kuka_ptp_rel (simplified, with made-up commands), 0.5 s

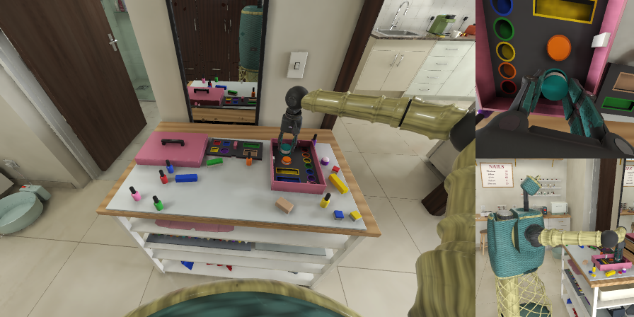R joints 102 52 72 96 97 81 -115, 785 -316 69, 0 0 -100, 38 92 0, 43. Torso joints 583. Base. Head -7 43. Camera 133 -11 617, 73 -9 -68, -12 -99 0

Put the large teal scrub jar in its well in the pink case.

PTP_REL {A1 -0.58, A2 -0.07, A3 -0.39, A4 0.03, A5 -0.44, A6 -0.83, A7 0.12}
GRIP(37.4)
